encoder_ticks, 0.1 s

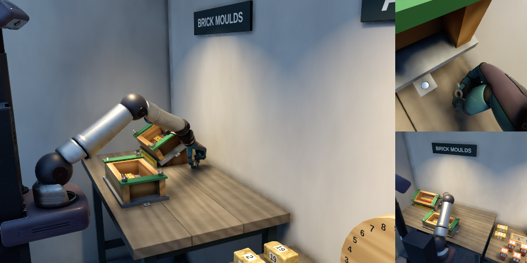R joints -12 60 24 57 -32 30 15, 724 304 18, 0 1 -100, 90 43 0, 10, tips 15 29 124, 15 65 125, 6 44 74, -10 40 66, -21 39 60. Torso joints 614. Base. Camera -68 -1269 575, 45 87 -22, 89 -46 -2
1916,2733,2324,2695,1684,2393,2214,10,15,29,124,15,65,125,6,44,74,-10,40,66,-21,39,60,614,0,0,2048

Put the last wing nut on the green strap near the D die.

1919,2734,2330,2696,1675,2394,2220,4,15,32,124,15,61,125,6,44,75,-10,40,67,-20,39,60,613,0,0,2048
